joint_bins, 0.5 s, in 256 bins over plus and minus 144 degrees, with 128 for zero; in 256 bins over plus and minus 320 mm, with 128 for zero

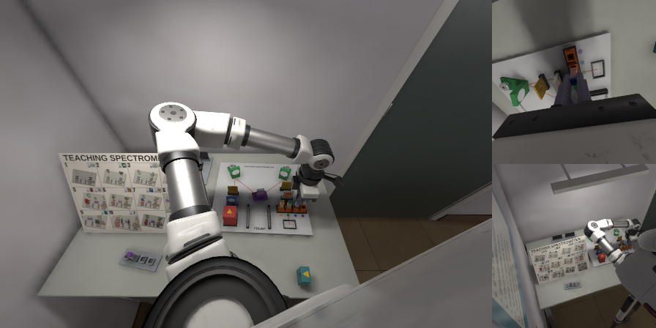R joints -8 103 101 123 84 74 0, 489 -321 101, -1 0 -100, -92 39 0, 12. Torso joints 684. Base. Head -20 48. Camera 244 -27 654, 63 -23 -74, -34 -94 0

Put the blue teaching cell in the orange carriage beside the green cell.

128 127 129 128 130 127 128 19 128 128 128 128 128 128
